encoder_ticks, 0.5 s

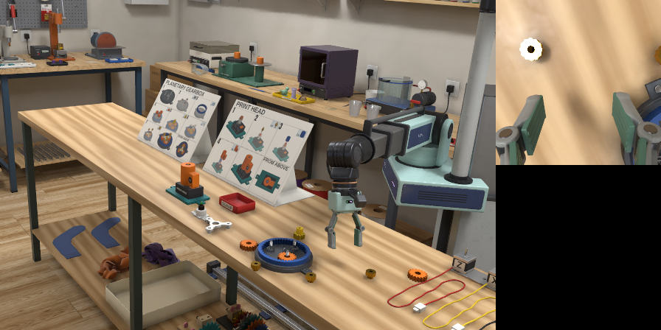R joints -60 94 93 90 12 -84 128, 346 615 76, -10 25 -96, 93 37 0, 62. Torso joints 613. Base. Camera 503 1917 707, 8 -94 -32, -99 -10 5
1362,3115,93,90,2186,1094,3508,62,613,0,0,2048

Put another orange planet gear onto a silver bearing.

1213,3120,75,73,2134,1055,3571,62,613,0,0,2048
